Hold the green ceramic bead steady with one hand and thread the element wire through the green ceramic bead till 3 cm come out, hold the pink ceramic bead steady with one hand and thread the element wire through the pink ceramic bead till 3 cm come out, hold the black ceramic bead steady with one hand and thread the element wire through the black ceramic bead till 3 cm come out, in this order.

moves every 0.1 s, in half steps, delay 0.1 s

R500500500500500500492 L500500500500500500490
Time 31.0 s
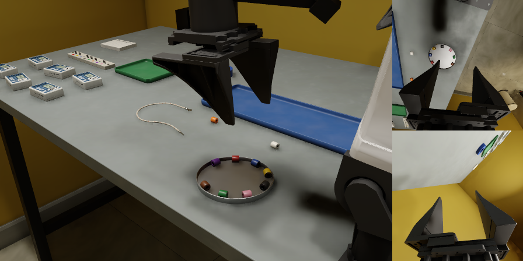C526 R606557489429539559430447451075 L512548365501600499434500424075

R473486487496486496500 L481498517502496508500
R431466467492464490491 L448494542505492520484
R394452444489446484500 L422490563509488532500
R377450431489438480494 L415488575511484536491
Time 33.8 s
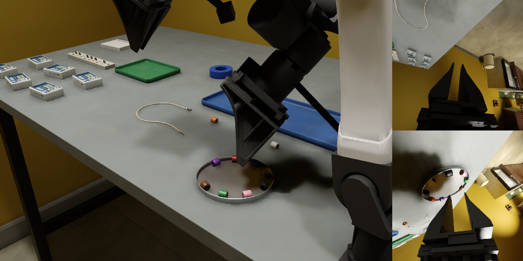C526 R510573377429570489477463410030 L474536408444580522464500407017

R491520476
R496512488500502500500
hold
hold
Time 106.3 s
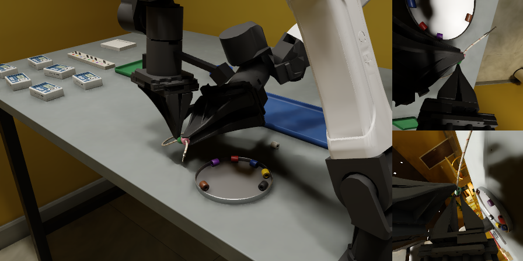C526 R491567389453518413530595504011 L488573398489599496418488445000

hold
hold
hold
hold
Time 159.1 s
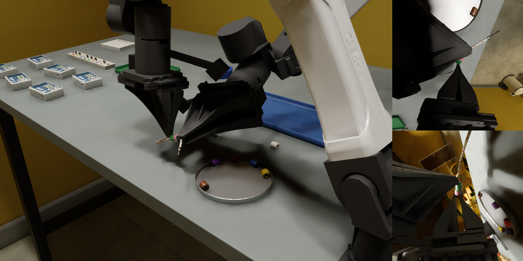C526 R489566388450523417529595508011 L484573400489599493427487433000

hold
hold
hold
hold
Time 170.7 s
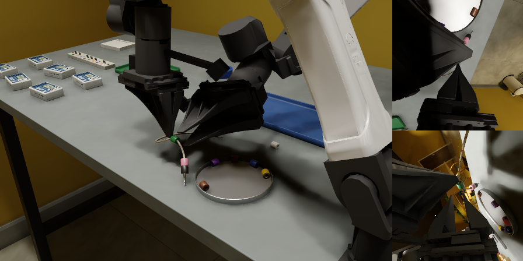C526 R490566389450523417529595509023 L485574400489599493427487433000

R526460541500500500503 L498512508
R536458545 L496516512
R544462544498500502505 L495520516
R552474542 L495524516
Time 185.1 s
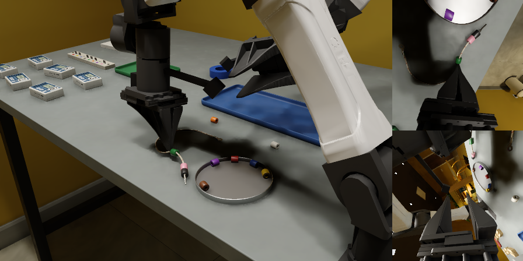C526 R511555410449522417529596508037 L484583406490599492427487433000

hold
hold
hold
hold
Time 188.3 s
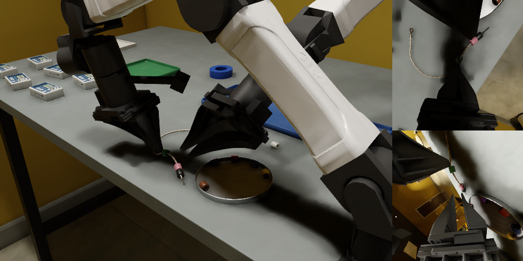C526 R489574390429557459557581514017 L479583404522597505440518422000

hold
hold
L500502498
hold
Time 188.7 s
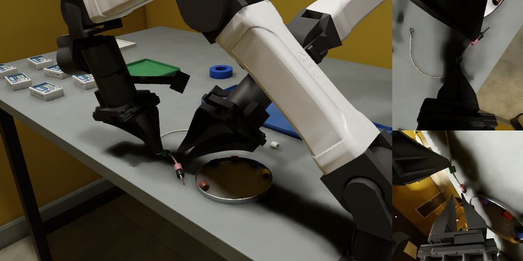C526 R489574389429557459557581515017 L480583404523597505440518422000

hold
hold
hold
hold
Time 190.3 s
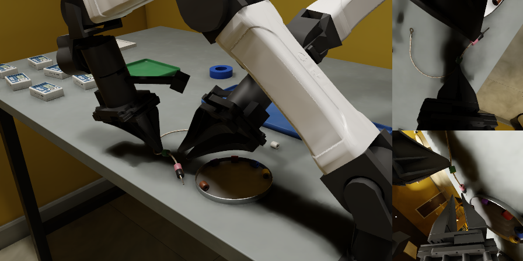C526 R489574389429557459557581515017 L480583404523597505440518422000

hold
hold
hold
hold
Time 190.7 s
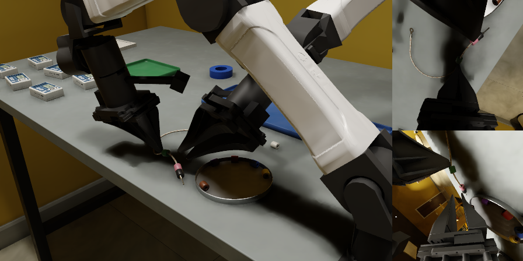C526 R489574389429557459557581515017 L480583404523597505440518422000

hold
hold
hold
hold
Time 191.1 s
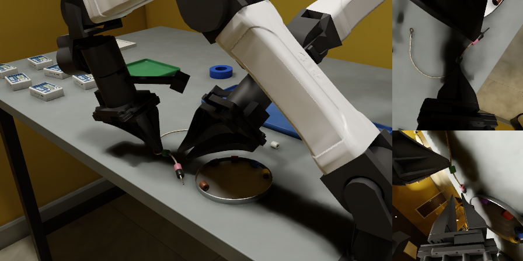C526 R489574389429557459557581515017 L480583404523597505440518422000

hold
hold
hold
hold
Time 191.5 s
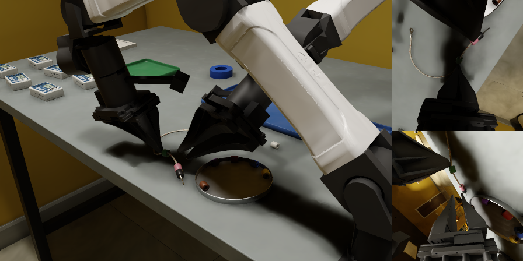C526 R489574389429557459557581515017 L480583404523597505440518422000

hold
hold
hold
hold
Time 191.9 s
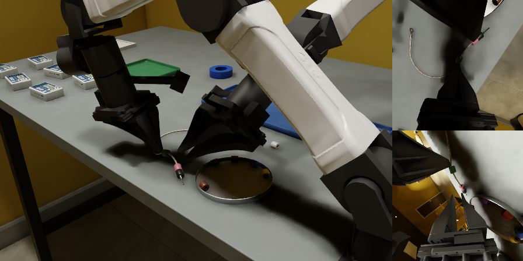C526 R489574389429557459557581515017 L480583404523597505440518422000

hold
hold
hold
hold
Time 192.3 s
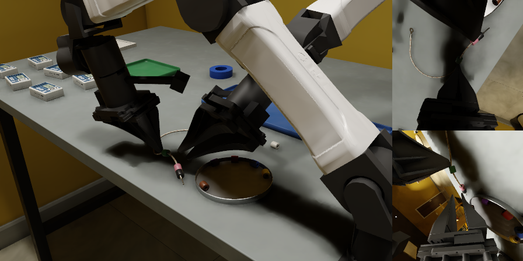C526 R489574389429557459557581515017 L480583404523597505440518422000

hold
hold
hold
hold
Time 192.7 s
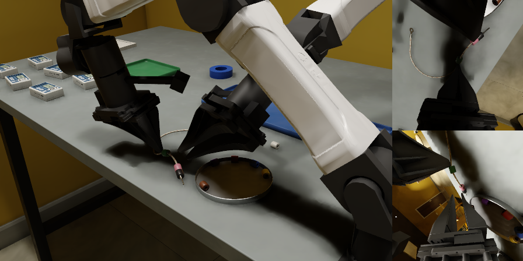C526 R489574389429557459557581514017 L480583404523597505440518422000

hold
hold
hold
hold
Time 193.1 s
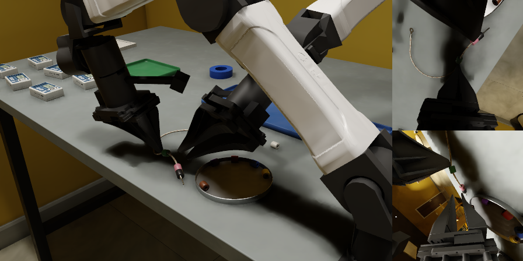C526 R489574389429557459557581514017 L480583404523597505440518422000

hold
hold
hold
hold
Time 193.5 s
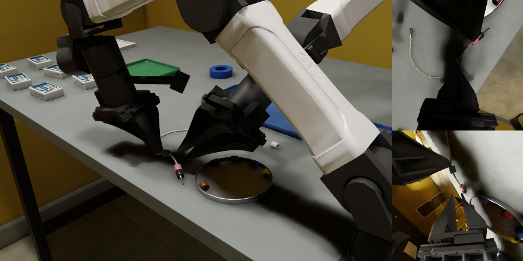C526 R489574389429557459557581514017 L480583404523597505440518422000

hold
hold
hold
hold
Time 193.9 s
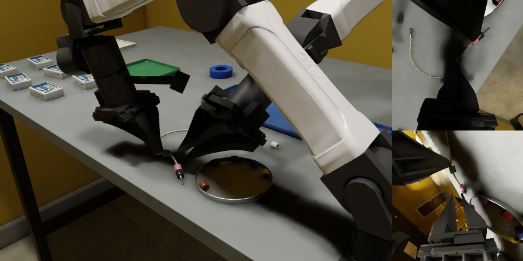C526 R489574389429557459557581514017 L480583404523597505440518422000

hold
hold
hold
hold
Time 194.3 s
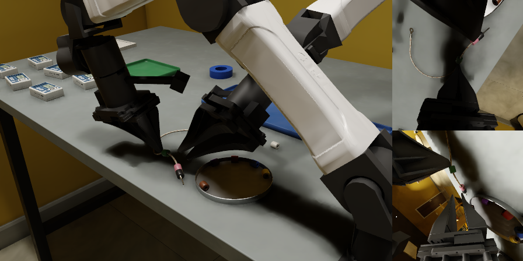C526 R489574389429557459557581514017 L480583404523597505440518422000

hold
hold
hold
hold
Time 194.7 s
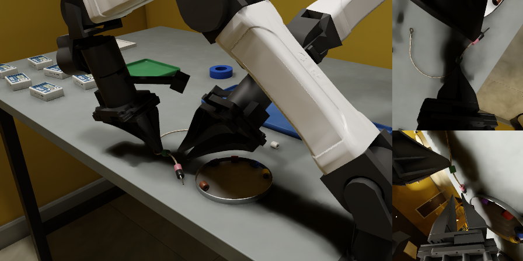C526 R489574389429557459557581514017 L480583404523597505440518422000

hold
hold
hold
hold
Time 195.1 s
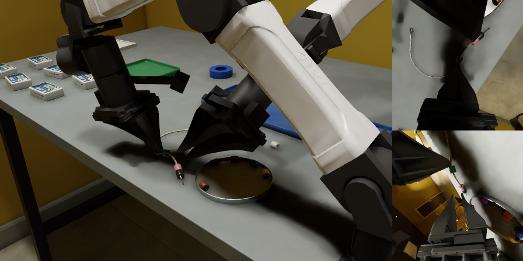C526 R489574389429557459557581514017 L480583404523597505440518422000

hold
hold
hold
hold
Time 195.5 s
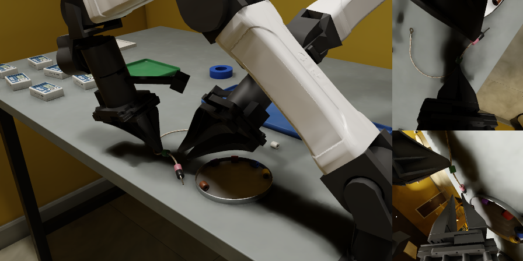C526 R489574389429557459556581514017 L480583404523597505440518422000

hold
hold
hold
hold
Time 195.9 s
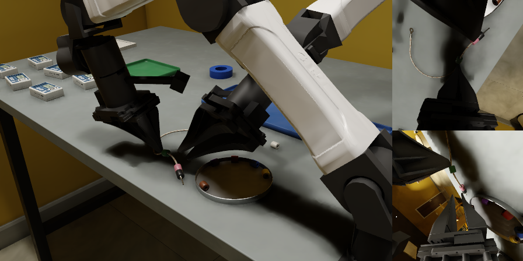C526 R489574389429557459556581514017 L480583404523597505440518422000

hold
hold
hold
hold
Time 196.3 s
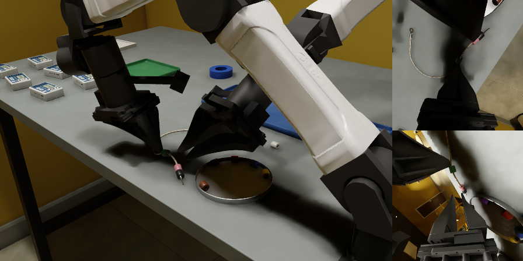C526 R489574389429557459556581514017 L480583404523597505440518422000

hold
hold
hold
hold
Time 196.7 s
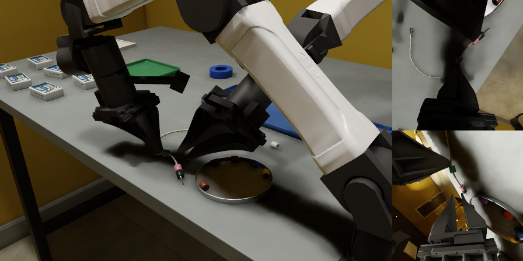C526 R489574389429557459556581514017 L480583404523597505440518422000

hold
hold
hold
hold
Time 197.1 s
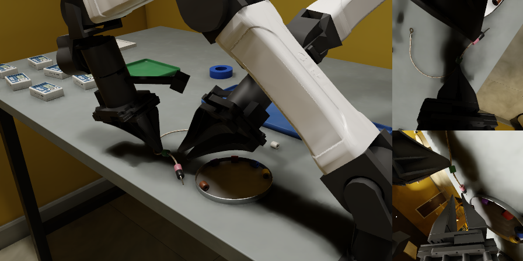C526 R489574389429557459556581514017 L480583404523597505440518422000

hold
R500516500504498488500
R500524500507496482500
R500528490505496484500
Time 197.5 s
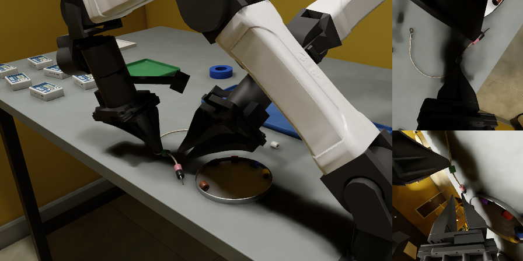C526 R489574390430558459558580515017 L480583404523597505440518422000

R498528490504500490500
R492526496
R490522494
R490518492
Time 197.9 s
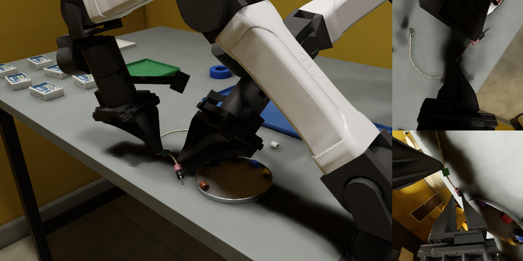C526 R488578388434564460563575518017 L480583404523597505440518422000

R492514494
R496510494
R500508494
R500510496
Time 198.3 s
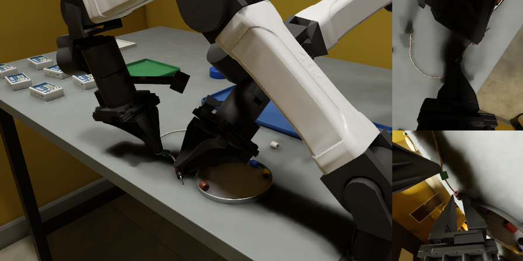C526 R487580387434564460563576517017 L480583404523597505440518422000

R500510498500500498497
R502512498500500498497
R504514496
R502516500502500498497
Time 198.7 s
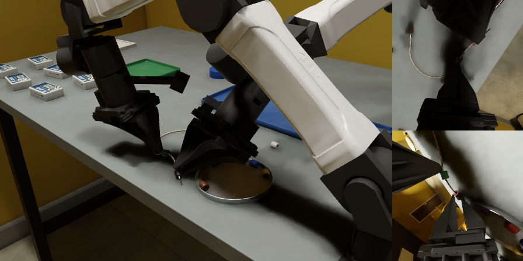C526 R486580387434564460563576517014 L480583404523597505440518422000

hold
R502514500500500498497
hold
hold
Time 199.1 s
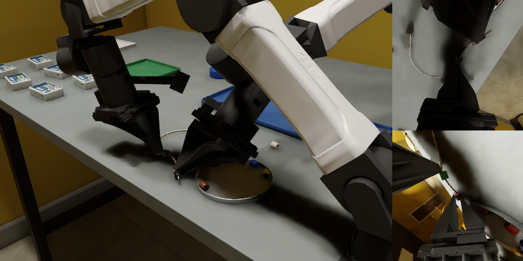C526 R486580387434564460563576517011 L480583404523597505440518422000

hold
hold
hold
L502500498500504500500
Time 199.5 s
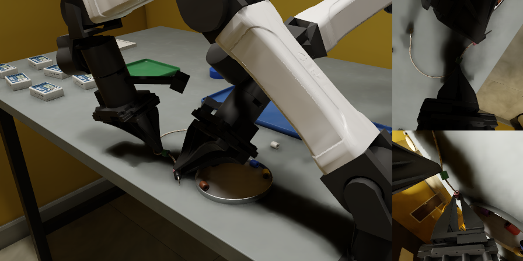C526 R486580387434564460563576517011 L480583404523597505440518422000

L506498496500508502500
L508500490500512502500
L514498487500516502500
L516498487500520502500
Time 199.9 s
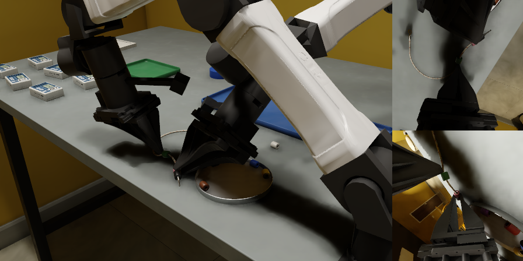C526 R486580387434564460563576517011 L480583403522597505437518424000

L517498485500522502500
L517500483500524500500
L517500481498524500500
L515500481498522500500
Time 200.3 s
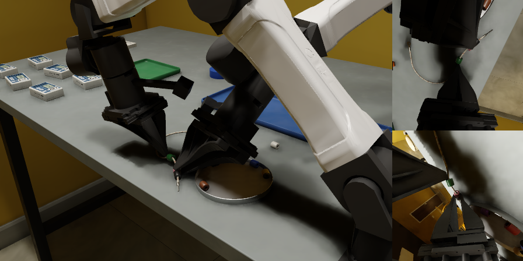C526 R486580387434564460563576517011 L483584401522597502428518433000

L513498483498518500500
L510498488500512500500
L508498490500508500500
hold
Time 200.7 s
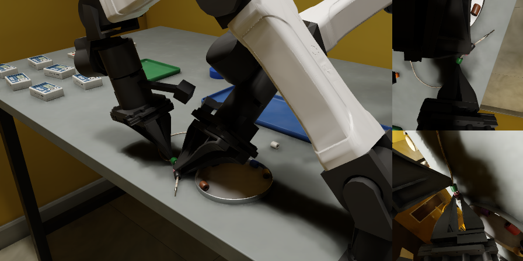C526 R486580387434564460563576517011 L484584399522598500421518441000

hold
hold
L502496496498502500500
hold
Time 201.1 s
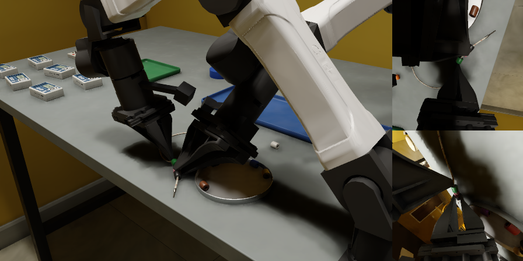C526 R486580387434564460563576517011 L485584399522597500421518442000

hold
hold
hold
hold
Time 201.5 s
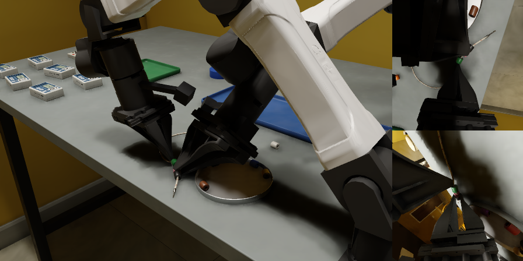C526 R486580387434564460563576517011 L485584398522598500421518442000

hold
hold
hold
hold
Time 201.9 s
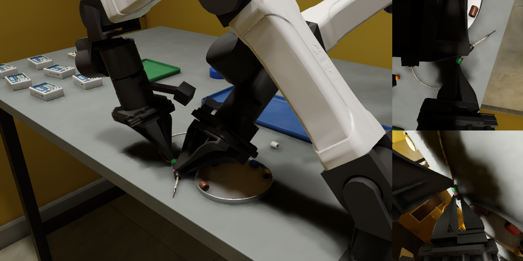C526 R486580387434564460563576517011 L485584398522598500421518442000

hold
hold
hold
hold
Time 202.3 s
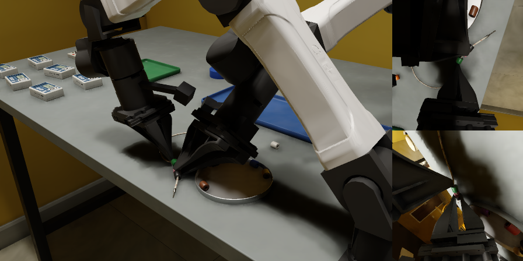C526 R486580387434564460563576517011 L485584398522598500421518442000

hold
hold
hold
hold
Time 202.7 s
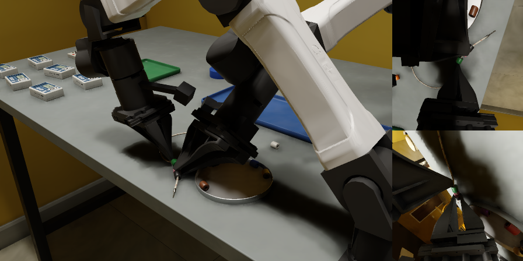C526 R486580387434564460563576517011 L485584398522598500421518442000

hold
hold
hold
hold
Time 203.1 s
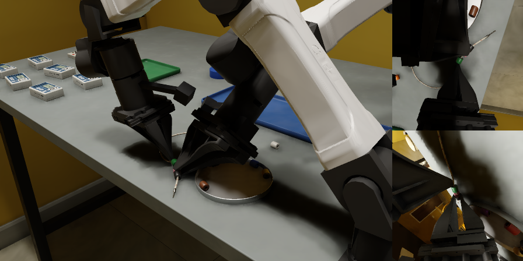C526 R486580387434564460563576517011 L485584398522598500421518442000

hold
hold
hold
hold
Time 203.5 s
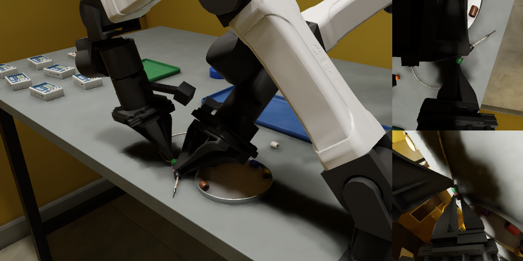C526 R486580387434564460563576517011 L485584398522598500421518442000

hold
hold
R502508498 L502498494
R500504498500500500500 L502502490500500500500
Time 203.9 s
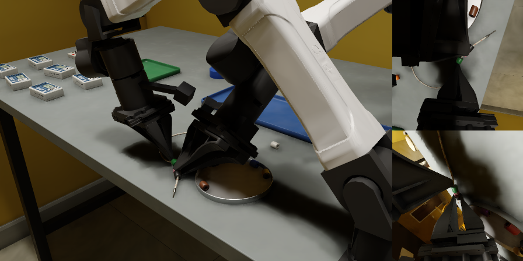C526 R486580387434564460563576517011 L485584398522598500421518442000

L504504492
R498506498500500500507 L504504492
R500506498
hold
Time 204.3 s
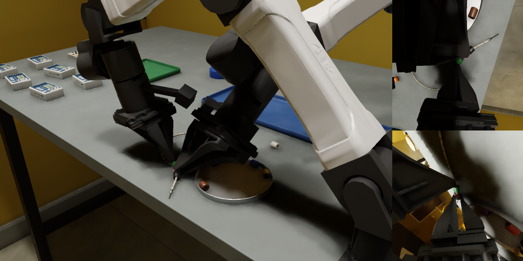C526 R486580387434564460563576517011 L485585398522597500421518442000

hold
hold
hold
hold
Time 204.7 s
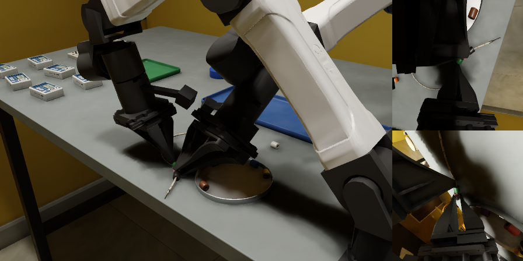C526 R486580387434563460562577517017 L485585397522597500421518442000

hold
hold
R502506500
R502504500
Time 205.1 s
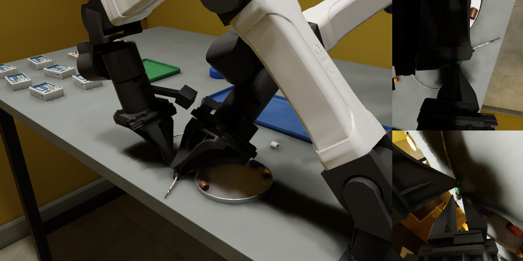C526 R486580387433563460562577517018 L485585397522597500421518442000

R506498500500500498500
R508492506498500500503
R516486507
R524480511 L500496496500500500512
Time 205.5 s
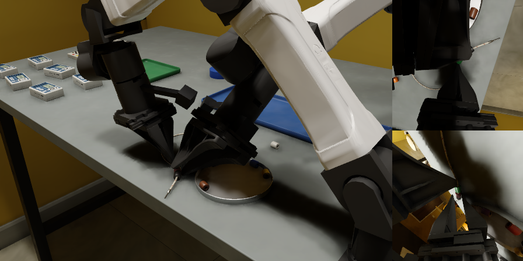C526 R486579388433562460562577517021 L485585397522597500421518442000

R527470515
R529458519500500500507 L500496496500500500507
R535452531 L500492496
R544452540500500502505 L498486496
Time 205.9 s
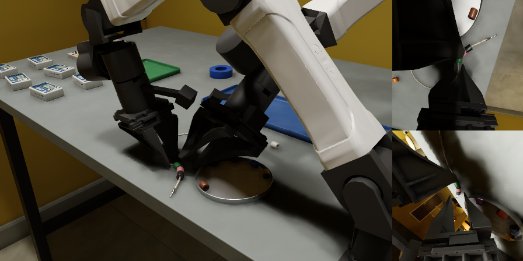C526 R490576390434563460563576517028 L485585397523597500421518442017

R552454550 L496470498500500502500
R556456550500500502505 L494454500502500504512
R554460548 L490440502511500514500
R548466542 L490434504521500521509
